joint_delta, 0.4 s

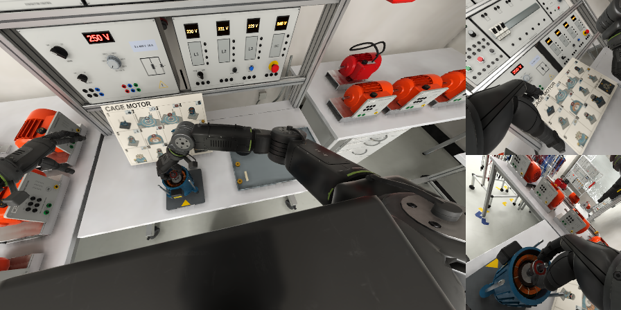R joints 55 6 -80 86 72 -59 -28, 390 161 175, 0 0 -100, -18 98 0, 26, tips 12 19 104, 20 57 105, 5 58 105, -8 36 47, -19 35 43. L joints -27 51 39 123 84 -54 -22, 429 382 337, 38 -18 -91, -82 38 -42, 81, tips 13 10 103, 18 -89 104, 3 -90 105, -11 -90 102, -24 -88 86. Torso joints 797. Base. Camera 118 -11 720, 49 -10 -87, -20 -98 0

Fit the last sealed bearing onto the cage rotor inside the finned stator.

R490497495485496511488485t501513497i499495499m500494498r500500500l500500500 B500500500
